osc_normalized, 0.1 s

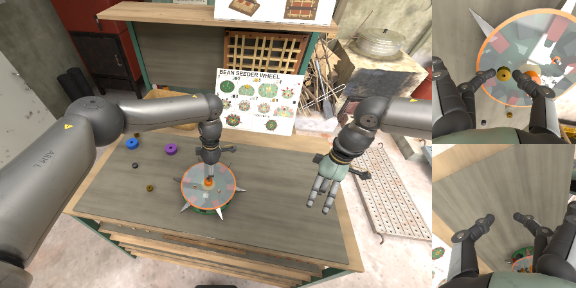R 477 -359 140, -1 0 -100, -90 43 1, 34, tips 0 -27 145, 23 102 129, 0 25 147, -23 101 131. L 578 20 82, 1 1 -100, -100 -4 -1, 29, tips 0 24 145, 23 -101 131, 0 -22 147, -23 -100 132. Base. Head 0 48. Camera 135 -2 730, 67 0 -75, 0 -100 0

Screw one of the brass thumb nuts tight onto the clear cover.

[0.000, 0.000, 0.000, 0.000, 0.000, 0.000, 0.46, 0.000, 0.000, 0.000, 0.000, 0.000, 0.000, 0.000, 0.000, 0.000, 0.000, 0.000, 0.000, 0.005, -0.001, -0.004, -0.001, 0.001, 0.141, 0.86, 0.000, 0.000, 0.000, 0.000, 0.000, 0.000, 0.000, 0.000, 0.000, 0.000, 0.000, 0.000, 0.000, 0.000, 0.000, 0.000, 0.000]
